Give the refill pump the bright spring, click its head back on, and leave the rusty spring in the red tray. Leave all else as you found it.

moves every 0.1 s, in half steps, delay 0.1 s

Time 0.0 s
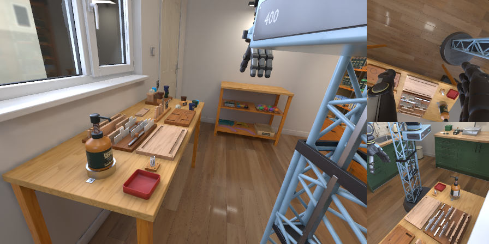C522 R576510444500600500507500400152t500408676i530590678m500590678r470590678e556346380

hold
Ri500503499r500503499
Ri500513494r500513494
Ri500521490r500521490
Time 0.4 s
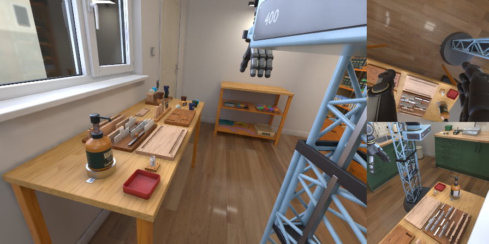C522 R576510444500600500507500400152t500408676i530591678m500590678r470591678e556346380

Ri500528482r500528482
Ri500521485r500521485
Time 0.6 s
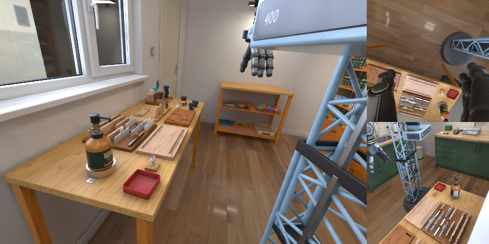C522 R576510444500600500507500400152t500408676i530606671m500590678r470606671e556346380

Ri500512490r500512490
hold
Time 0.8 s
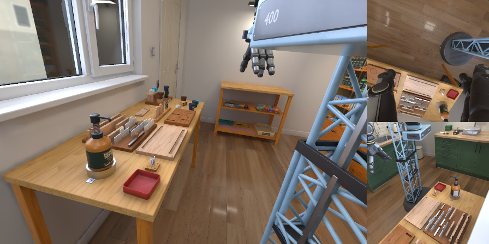C522 R576510444500600500507500400152t500407676i530616665m500590678r470616665e556346380

Ri500508494r500508494
Ri500507494r500507494
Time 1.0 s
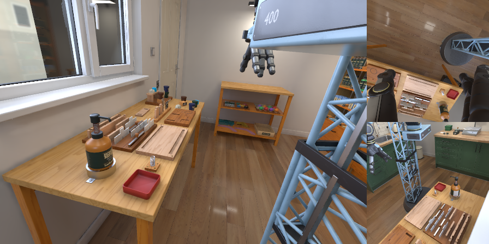C522 R576510444500600500507500400152t500407676i530618663m500590678r470618663e556346380

R489502495500494500500t500504500m500497500
R470504488500486500500t500507500m500493500
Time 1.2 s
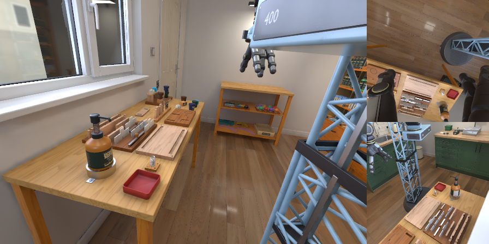C522 R576510444500600500508500400152t500408676i530624658m500590678r470624658e556346380

R445508478500476500500t500510500m500490500
R427512469500468500500t500511500m500489500
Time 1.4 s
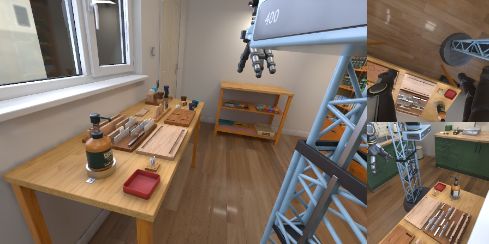C522 R573510443500600500513500401149t500412676i530625657m500585679r470625657e555346380

R418514466501462498500t500510499m500489499
R413516465499460497500t500508499m500489499e471496489
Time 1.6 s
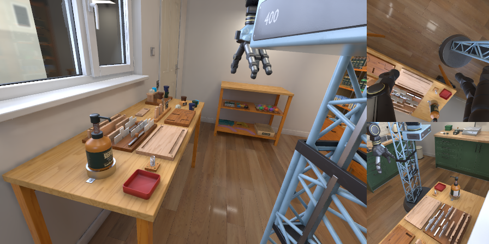C522 R565512439500600500525500403136t500419676i530625657m500578679r470625657e553346378

R412516464498460499500t500507499m500490499e472498492
R413516465498460499500t500506500m500490500e469498493
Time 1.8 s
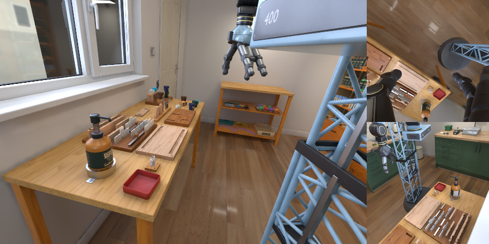C522 R556514436501600500539500408124t500424676i530625657m500571678r470625657e549345377

R413514465500460500500t500507500m500489500e465500492
R413514465500460500500t500507500m500488500e465500492
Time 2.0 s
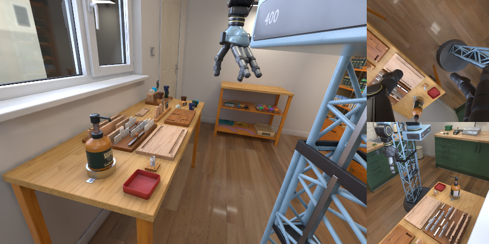C522 R547515432502600500552499414115t500427676i530625657m500565678r470625657e546345376

R416516465500460500500t500508500m500488500
R416516465498460499500t500509500m500488500
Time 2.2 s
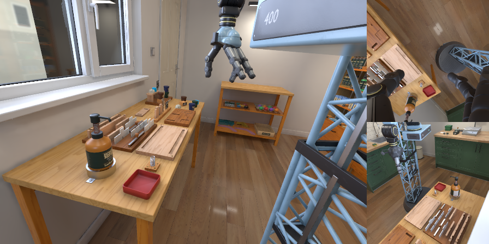C522 R538517429502600501563499423104t500431676i530625657m500558678r470625657e542345376

R413516465498460499500t500509500m500488500
R412516467500462500500t500509500m500488500
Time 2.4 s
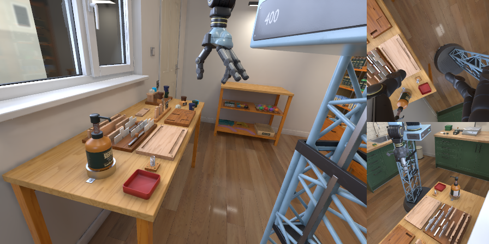C522 R529518425502600500574498433093t500435676i530625657m500551678r470625657e538345375

R413516465500462500500t500509500m500488500
R416516465500460500500t500509500m500495500e464508497
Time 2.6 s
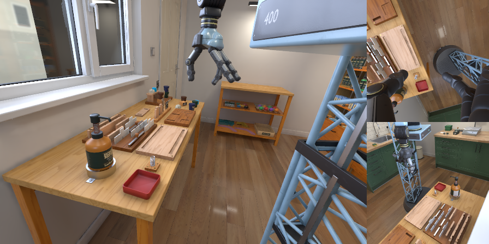C522 R520520422503600501582498443081t500440676i530625657m500544678r470625657e532346374

R416516465500460500500t500510500m500495500e464510497
R415516466499460502500t500509500m500496500
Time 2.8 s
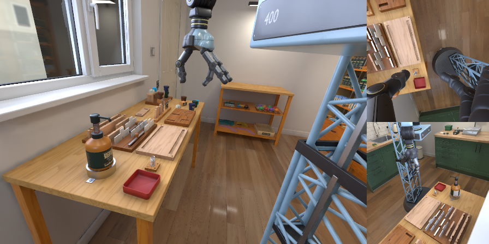C522 R511522418503600501590498456072t500445676i530625657m500540678r470625657e528347373

R413516465498460499500t500510500
R413516465498460499500t500511500m500498500
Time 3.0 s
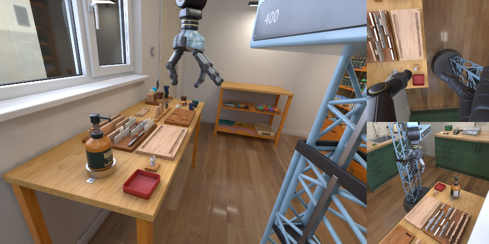C522 R501524414503600501596497473063t500451676i530625657m500537678r470625657e521349373

R413518465500460500500t500503499m500495499
R415518466500462500500t500513497i500497503m500478494r500497503
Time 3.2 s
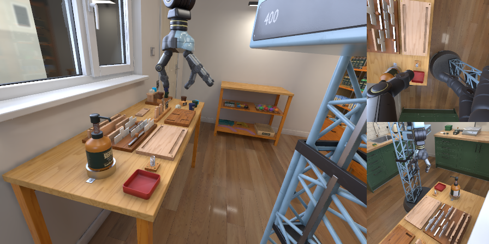C522 R494525411503600501599497484058t500456676i530625657m500537678r470625657e518350372

R416518465500462500500t500502500i500500499m500500501r500500499
R413518465500460500500t500504500i500500499m500505501r500500499e458518495
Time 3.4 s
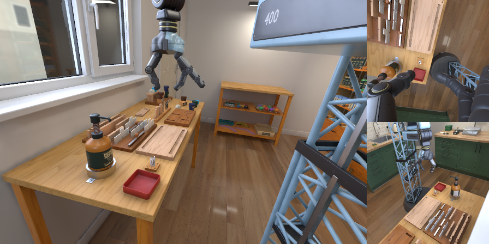C522 R485527408504600502600496497044t500459675i530624658m500526675r470624658e512352371

R414518464500460500500t500500501i500502498m500512503r500502498
R415516466500460500500
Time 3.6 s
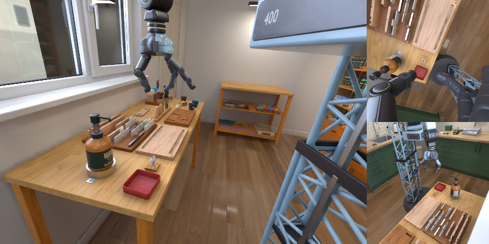C522 R476529404504600502599496512050t500460675i530623657m500533678r470623657e507354370

R415518466498460499500
R415520466498460499500
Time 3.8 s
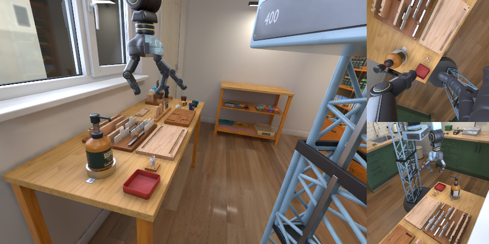C522 R465531400504600502596495529052t500461675i530625656m500536678r470625656e500357368

R415520466499460502500
R416520465499460502500e458528495
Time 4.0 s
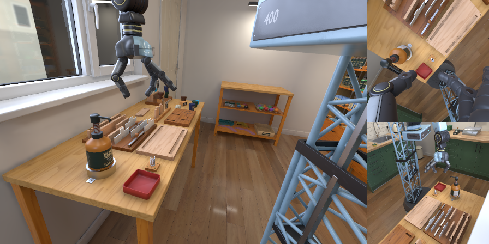C522 R459533397504600502592495539052t500461675i530625656m500536678r470625656e497359368

R416520465500462500500e458530495
R416522465500462500500
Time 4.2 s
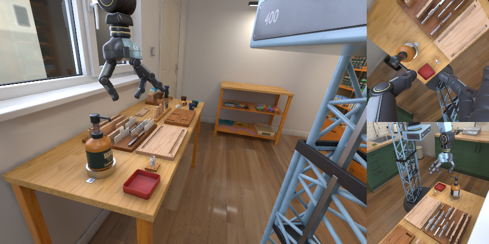C522 R450535394504600502585495552052t500461676i530625656m500536678r470625657e493361367

R415524466500460500500
R417526467500460500500
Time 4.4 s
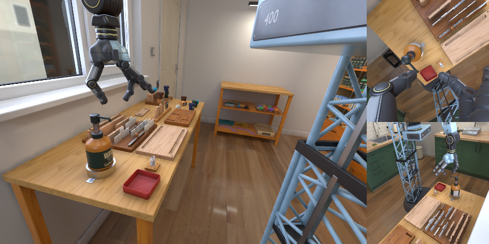C522 R439538389504600503575495566052t500461676i530625657m500536678r470625657e486367366

R427526469500464500500
R445526478500472500500
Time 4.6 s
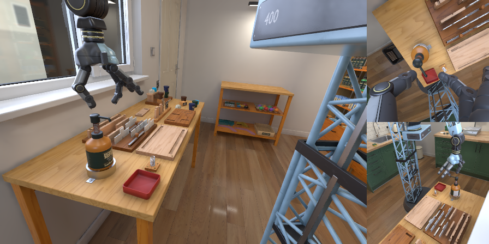C522 R431541386504600504565495576052t500461676i530625657m500536678r470625657e481371365

R468520487499482502500e484522507
R489510495e496510510
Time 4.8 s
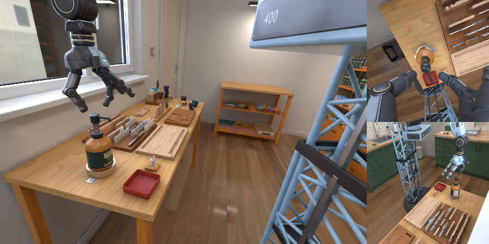C522 R428543385504600504560495580052t500461676i530625657m500536678r470625657e480372365

Re502500504
hold
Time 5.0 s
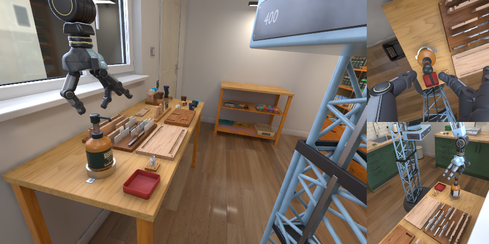C522 R427543385503600503559495581052t500461676i530625657m500536678r470625657e479374366

hold
R500506500t500503500m500496500
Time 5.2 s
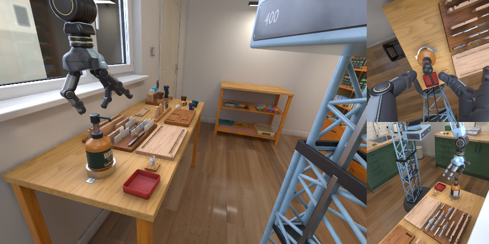C522 R427543384503600503559495581052t500461676i530625657m500536678r470625657e479374366

R503518502t500504500m500495500
R503528502t500504500
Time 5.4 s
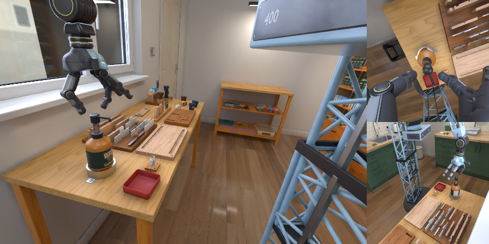C522 R427545385503600503559496581048t500462676i530625657m500534678r470625657e478374366

R502534501t500504500m500495500
R500534500t500504500m500495500
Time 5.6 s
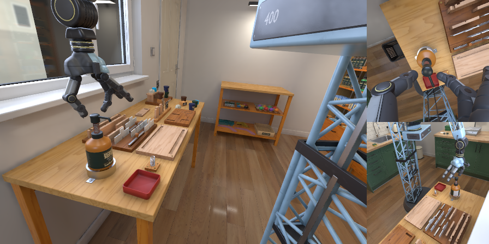C522 R427548385503600503559495581043t500465676i530625657m500531678r470625657e477377367

R501530498t500504500m500495500e485522505
R501522498t500504500m500495500e490516505
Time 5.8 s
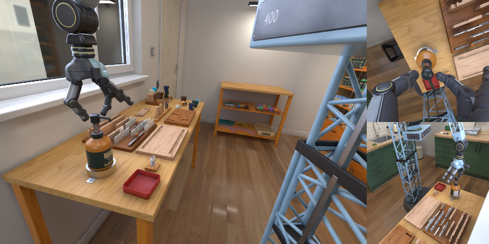C522 R427552385503600503559496581038t500467675i530625657m500528678r470625657e475379367

Rt500504500m500495500e496508502
R500502500t500504500m500495500
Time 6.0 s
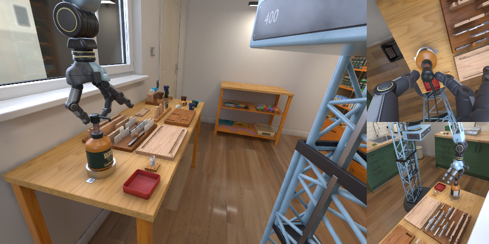C522 R427553385503600503559496581033t500469675i530625657m500525678r470625657e474380368

Rt500504500m500495500
Rt500504500m500495500
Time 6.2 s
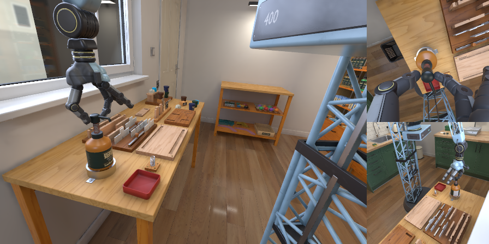C522 R427553385503600503559496581030t500470675i530625657m500523678r470625657e474380368

Rt500504500m500499500
Rt500499500
Rt500512496i500496504m500480492r500496504
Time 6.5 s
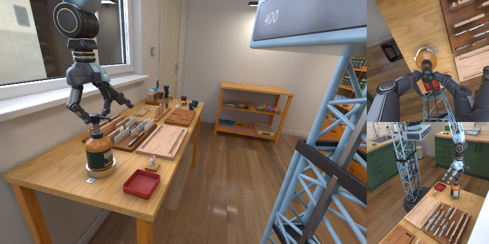C522 R427553385503600503559496581027t500473676i530625657m500523678r470625657e474380368

Rt500523491i500493506m500462481r500493506
R500496500t500531486i500493506m500453472r500493506
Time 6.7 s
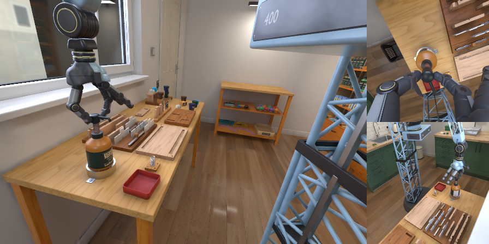C522 R427553385503600503559495581024t500473675i530624658m500521678r470624658e474380368

R500490500i500492506m500455473r500492506
R500486500t500531486i500492506m500455473r500492506
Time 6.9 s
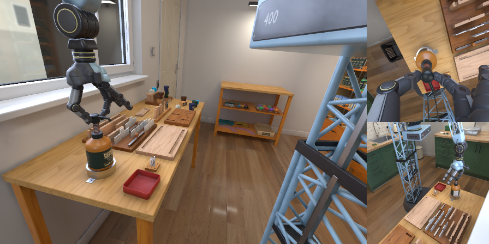C522 R427553385503600503559495581022t500474675i530618663m500519677r470618663e475380368

R500482500i500492506r500492506
Ri500492505r500492505
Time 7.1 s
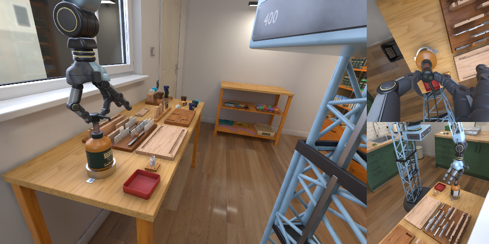C522 R427552385503600503559495581021t500475675i530613666m500519677r470613666e475379367

Ri500492505r500492505
Ri500492505m500454473r500492505
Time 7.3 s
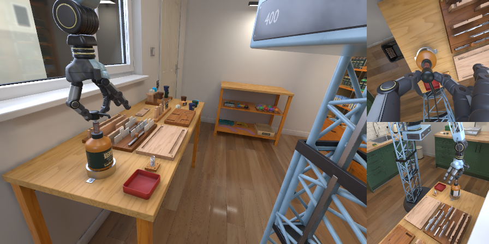C522 R427551385503600504559495581021t500475675i530608670m500519677r470608670e476379367

Ri500492505r500492505
R501500498i500492504r500492504
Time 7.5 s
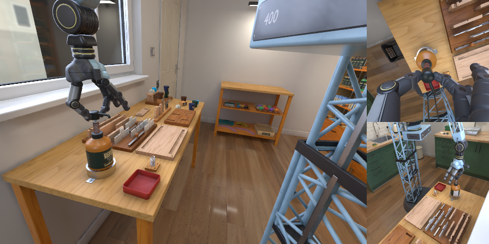C522 R427551385503600503559496581021t500475675i530604672m500519677r470604672e476379367

R498490499
R494474501
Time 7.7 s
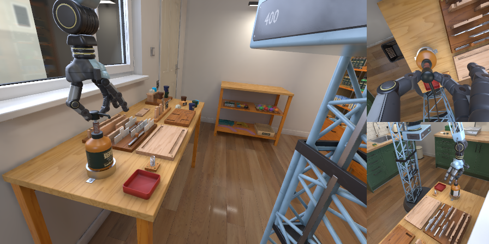C522 R427550385503600503559495581021t500475675i530599675m500519677r470599675e476378367

R472470504i500496502r500496502
R437478506e492510502
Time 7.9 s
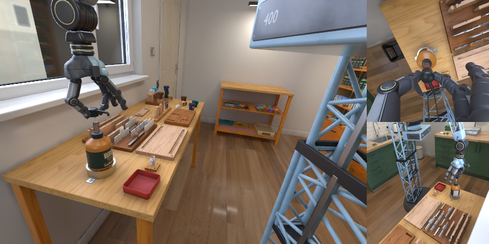C522 R425547385503600504559496581020t500476675i530598675m500519677r470598675e477377367

R409506510e471542505
R398536512e453568508
